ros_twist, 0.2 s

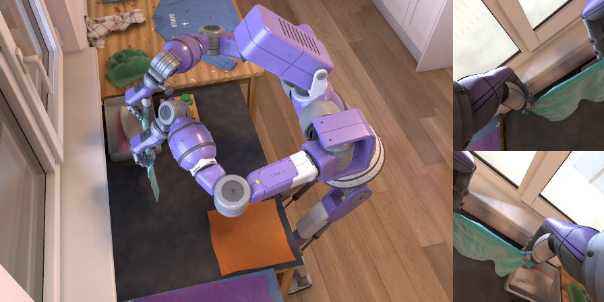R 566 -198 274, 0 -1 -100, 100 -2 0, 0, tips 13 38 125, 21 47 125, 4 48 125, -13 47 122. L 569 -18 273, 0 0 -100, -100 2 0, 0, tips 14 -38 126, 21 -49 125, 4 -47 125, -13 -47 122. Base. Camera 519 890 1392, -14 -61 -78, -97 23 -1

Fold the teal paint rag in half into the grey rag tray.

right_twist: {linear: {x: 0.000, y: 0.000, z: 0.000}, angular: {x: 0.00, y: 0.00, z: 0.00}}
right_gripper: {position: 0.000}
right_thumb: {thumb_x: 0.000, thumb_y: 0.000, thumb_z: 0.000}
right_index: {index_x: 0.000, index_y: 0.000, index_z: 0.000}
right_middle: {middle_x: 0.000, middle_y: 0.000, middle_z: 0.000}
right_ring: {ring_x: 0.000, ring_y: 0.000, ring_z: 0.000}
left_twist: {linear: {x: 0.000, y: 0.000, z: 0.000}, angular: {x: 0.00, y: 0.00, z: 0.00}}
left_gripper: {position: 0.000}
left_thumb: {thumb_x: 0.000, thumb_y: 0.000, thumb_z: 0.000}
left_index: {index_x: 0.000, index_y: 0.000, index_z: 0.000}
left_middle: {middle_x: 0.000, middle_y: 0.000, middle_z: 0.000}
left_ring: {ring_x: 0.000, ring_y: 0.000, ring_z: 0.000}
cmd_vel: {linear: {x: 0.000, y: -0.063}, angular: {z: 0.00}}
